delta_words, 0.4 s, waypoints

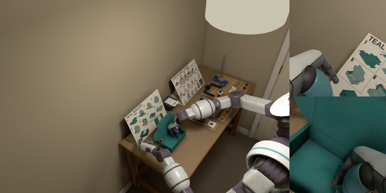R 146 1479 1135, 25 95 -21, -74 32 60, 0, tips 21 48 154, 30 63 154, 6 66 155. L -105 1380 1041, -5 44 90, 100 0 6, 25, tips 22 -27 153, 22 -89 155, 8 -54 93. Base. Camera 1493, -5 66 75, 100 8 0

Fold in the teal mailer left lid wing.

R right 1 down 10 tipnear 2 tipright 3t500505498i500500500m500498500 L right 38 near 4 tipaway 0 open 1t500500500i500500500m500500499 B500500500
